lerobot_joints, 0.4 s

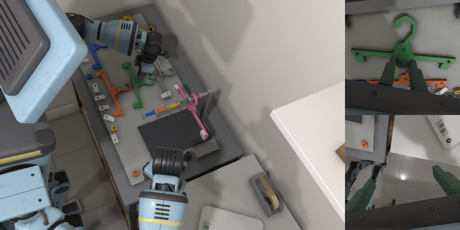R joints 91 64 -62 124 94 -106 34, 376 -301 1081, 0 1 -100, 43 -91 -1, 110. L joints 80 27 -75 59 73 -96 12, 541 267 853, -24 8 -97, -31 -95 0, 24. Torso joints 487. Base. Camera 188 -583 2072, 28 43 -86, 90 -42 8
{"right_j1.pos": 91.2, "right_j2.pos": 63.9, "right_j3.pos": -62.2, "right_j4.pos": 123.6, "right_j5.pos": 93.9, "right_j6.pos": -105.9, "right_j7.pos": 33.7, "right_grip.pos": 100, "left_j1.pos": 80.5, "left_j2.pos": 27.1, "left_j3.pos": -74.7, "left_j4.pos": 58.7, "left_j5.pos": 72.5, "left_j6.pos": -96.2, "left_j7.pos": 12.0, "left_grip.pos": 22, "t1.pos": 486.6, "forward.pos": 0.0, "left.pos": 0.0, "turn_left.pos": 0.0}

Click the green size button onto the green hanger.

{"right_j1.pos": 91.2, "right_j2.pos": 63.9, "right_j3.pos": -62.2, "right_j4.pos": 123.6, "right_j5.pos": 94.0, "right_j6.pos": -105.9, "right_j7.pos": 33.8, "right_grip.pos": 100, "left_j1.pos": 78.5, "left_j2.pos": 25.8, "left_j3.pos": -75.0, "left_j4.pos": 55.8, "left_j5.pos": 71.3, "left_j6.pos": -93.5, "left_j7.pos": 10.6, "left_grip.pos": 0, "t1.pos": 486.5, "forward.pos": 0.0, "left.pos": 0.1, "turn_left.pos": 0.0}
